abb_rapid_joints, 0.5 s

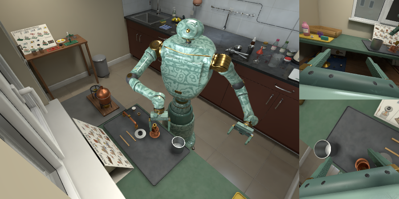R joints 71 16 -81 92 74 -86 -104, 523 18 165, 37 24 -90, 44 -90 -6, 110. L joints -33 27 31 81 -49 67 -141, 290 498 86, 95 -31 -7, -31 -95 -5, 110. Torso joints 357. Base. Camera 1118 285 1058, -63 -36 -69, -48 88 -2
T_ROB_R: MoveAbsJ [71.4,16.3,-81.4,92.4,73.6,-86.0,-103.9], vmax, fine, tool0;
T_ROB_R: g_MoveTo 109.9;
T_ROB_L: MoveAbsJ [-33.2,27.5,31.1,80.8,-48.6,66.6,-141.4], vmax, fine, tool0;
T_ROB_L: g_MoveTo 110.0;
Set_torso [357.5];
Set_base [0.0,0.0,0.0];

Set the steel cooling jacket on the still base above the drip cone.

T_ROB_R: MoveAbsJ [69.6,-4.4,-84.6,69.3,65.9,-74.3,-120.9], vmax, fine, tool0;
T_ROB_L: MoveAbsJ [-33.2,27.5,31.1,80.7,-48.6,66.7,-141.5], vmax, fine, tool0;
Set_base [0.1,0.0,0.0];
